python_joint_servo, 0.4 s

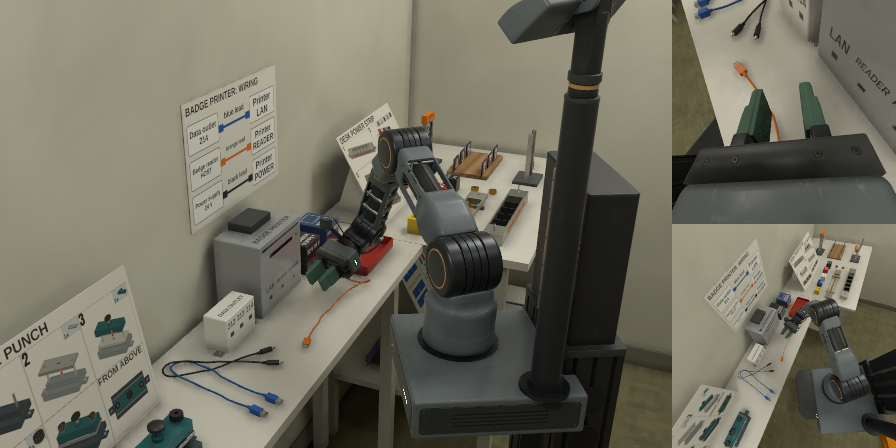R joints 75 59 91 56 81 28, 318 -362 84, 69 59 -42, 65 -76 0, 34. Torso joints 537. Base. Camera 390 1293 978, -6 -91 -41, -100 7 0
arm.servo_j([1.307, 1.023, 1.580, 0.984, 1.408, 0.489])
arm.gripper.move(0.034)
torso.move(0.537)
base.move(0.000, 0.000, 0.000)

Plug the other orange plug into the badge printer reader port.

arm.servo_j([1.090, 1.016, 1.669, 0.789, 1.447, 0.352])
